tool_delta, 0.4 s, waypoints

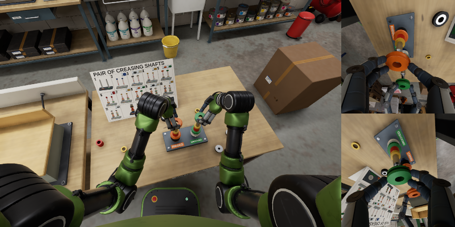R 146 622 369, -42 91 0, -17 -8 -98, 44, tips 0 -30 145, 12 33 147, -12 28 146. L 23 620 340, 37 93 -5, 0 6 100, 42, tips 0 29 145, 12 -32 147, -12 -27 146. Base. Head 0 58. Camera 857, 0 85 52, 100 0 0

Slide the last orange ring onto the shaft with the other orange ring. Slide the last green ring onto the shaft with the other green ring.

R511497524499499500485t500510498i500487497m500497499 L509502527501500500485t500490498i500512498m500504499 B500500500
